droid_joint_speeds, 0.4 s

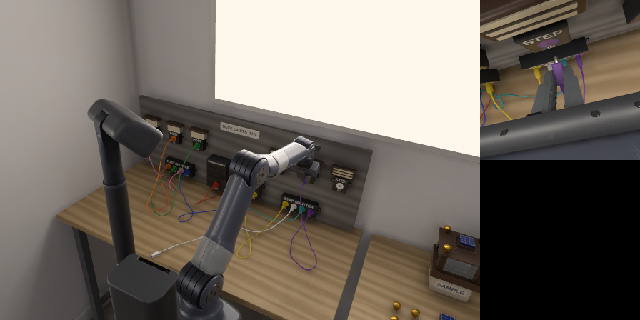R joints 11 40 54 6 58 -13, 703 -109 244, 47 0 -88, -1 -100 0, 12. Torso joints 425. Base. Camera -565 -412 1037, 79 38 -49, 45 -89 4

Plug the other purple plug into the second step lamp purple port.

[-0.04, 0.13, -0.19, -0.02, 0.05, 0.05, 1.00, 0.000, 0.000, 0.000, 0.000]
